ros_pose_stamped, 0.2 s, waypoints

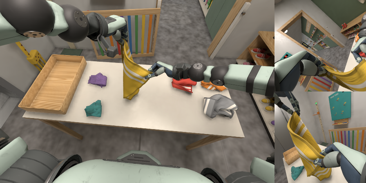R 469 -5 264, -35 82 -45, 92 38 -2, 0, tips 12 33 106, 18 43 106, 3 42 106, -10 38 102. L 498 86 413, 33 -16 -93, -82 44 -37, 0, tips 13 -32 106, 17 -45 106, 2 -41 107, -11 -38 102. Base. Head 5 58. Camera 123 6 687, 52 5 -85, 9 -100 0
right_pose: {position: {x: 0.4692, y: -0.0053, z: 0.2640}, orientation: {x: -0.478, y: -0.706, z: -0.281, w: 0.441}}
right_gripper: {position: 0.0000}
right_thumb: {thumb_x: 0.0124, thumb_y: 0.0329, thumb_z: 0.1056}
right_index: {index_x: 0.0179, index_y: 0.0428, index_z: 0.1057}
right_middle: {middle_x: 0.0025, middle_y: 0.0422, middle_z: 0.1062}
right_ring: {ring_x: -0.0104, ring_y: 0.0383, ring_z: 0.1023}
left_pose: {position: {x: 0.4977, y: 0.0864, z: 0.4130}, orientation: {x: -0.507, y: 0.841, z: -0.155, w: 0.105}}
left_gripper: {position: 0.0000}
left_thumb: {thumb_x: 0.0125, thumb_y: -0.0321, thumb_z: 0.1060}
left_index: {index_x: 0.0169, index_y: -0.0449, index_z: 0.1062}
left_middle: {middle_x: 0.0024, middle_y: -0.0405, middle_z: 0.1067}
left_ring: {ring_x: -0.0108, ring_y: -0.0379, ring_z: 0.1023}
base: {forward: 0.0000, left: 0.0000, turn_left: 0.000}
head: {pan: 0.089, tilt: 1.014}

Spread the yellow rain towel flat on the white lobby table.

right_pose: {position: {x: 0.4778, y: -0.0203, z: 0.2739}, orientation: {x: -0.518, y: -0.714, z: -0.270, w: 0.386}}
right_gripper: {position: 0.0001}
right_thumb: {thumb_x: 0.0163, thumb_y: 0.0666, thumb_z: 0.0880}
right_index: {index_x: 0.0155, index_y: 0.0224, index_z: 0.0959}
right_middle: {middle_x: 0.0039, middle_y: 0.0323, middle_z: 0.1005}
right_ring: {ring_x: -0.0104, ring_y: 0.0384, ring_z: 0.1023}
left_pose: {position: {x: 0.5021, y: 0.0875, z: 0.4134}, orientation: {x: -0.514, y: 0.836, z: -0.160, w: 0.108}}
left_thumb: {thumb_x: 0.0163, thumb_y: -0.0675, thumb_z: 0.0881}
left_index: {index_x: 0.0156, index_y: -0.0259, index_z: 0.0978}
left_middle: {middle_x: 0.0047, middle_y: -0.0288, middle_z: 0.0998}
left_ring: {ring_x: -0.0108, ring_y: -0.0378, ring_z: 0.1023}
